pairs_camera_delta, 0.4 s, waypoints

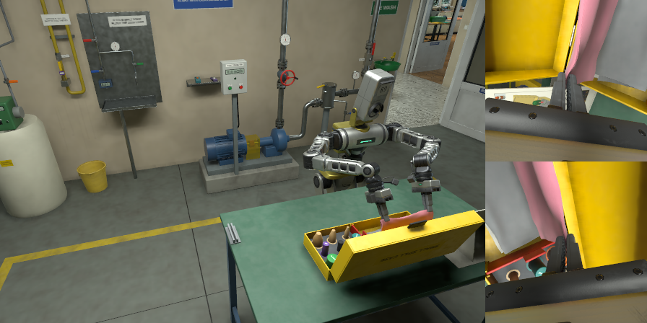R 587 234 1283, 27 96 -6, 21 -12 -97, 4. L 794 203 1333, 7 99 -11, -21 12 97, 4. Base. Camera 1037, -2 -87 -49

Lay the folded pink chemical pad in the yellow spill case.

R: position x=+8 y=+25 z=-21 rotation rx=-2.6 ry=+0.4 rz=-0.8 grip=-3 | L: position x=+9 y=+26 z=-21 rotation rx=-2.7 ry=+0.4 rz=-0.6 grip=-3
